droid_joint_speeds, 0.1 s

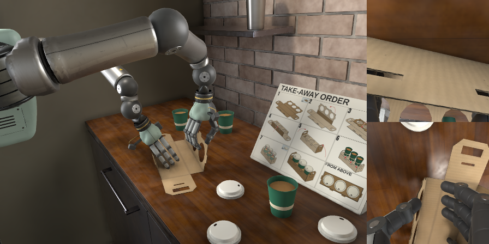R joints 102 19 -119 72 -72 23 -30, 604 -161 1016, -9 1 -100, -99 12 9, 29, tips 0 -19 141, 23 28 147, 0 28 146, -23 28 146. L joints 92 16 -121 103 -47 -28 69, 544 13 921, 42 -15 -90, 23 97 -6, 126, tips 0 77 145, 23 -77 146, 0 -74 146, -23 -74 146. Torso joints 840. Base. Camera 47 -909 1452, 51 78 -36, 82 -57 -8

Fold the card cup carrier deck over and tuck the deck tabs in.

[0.05, 0.14, 0.13, 0.40, -0.04, -0.14, 0.25, 0.80, 0.000, -0.014, 0.008, 0.000, 0.000, 0.000, 0.000, 0.000, 0.000, 0.000, 0.000, 0.000, 0.01, 0.00, 0.00, 0.01, -0.01, 0.00, 0.01, 0.06, 0.000, 0.000, 0.000, 0.000, 0.010, -0.003, 0.000, 0.000, 0.000, 0.000, 0.000, 0.000, -0.004, 0.000, 0.000, 0.00]
